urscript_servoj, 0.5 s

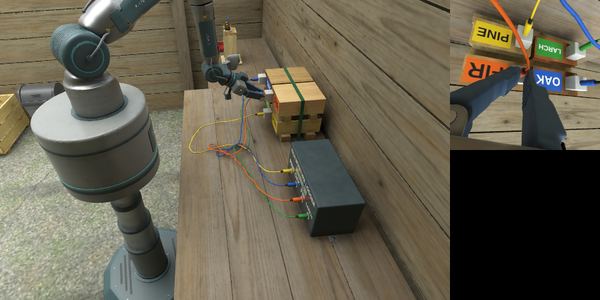R joints -23 60 114 27 -51 7, 648 171 171, 83 -3 -56, 13 98 14, 10. Torso joints 410. Camera 191 -873 810, 20 74 -65, 95 -30 -4
servoj([-0.4032, 1.0556, 1.9895, 0.4658, -0.8849, 0.1161])
rq_move(226)
set_torso([0.410])

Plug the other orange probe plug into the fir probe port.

servoj([-0.4073, 1.0606, 1.9965, 0.4674, -0.9134, 0.1191])
rq_move(194)
